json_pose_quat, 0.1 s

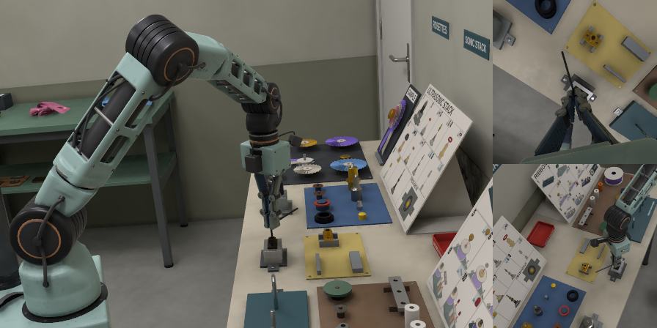R 481 188 87, 0 0 -100, 52 -85 0, 3. Base. Camera 131 -1048 646, 23 92 -31, 96 -27 -10
{"arm": {"position": [0.481, 0.188, 0.087], "rotation": [0.002, -0.963, -0.270, 0.000], "gripper": 0.003}, "base": [0.000, 0.000, 0.000]}

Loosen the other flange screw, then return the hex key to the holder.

{"arm": {"position": [0.481, 0.186, 0.088], "rotation": [0.002, -0.997, -0.073, -0.001], "gripper": 0.000}}
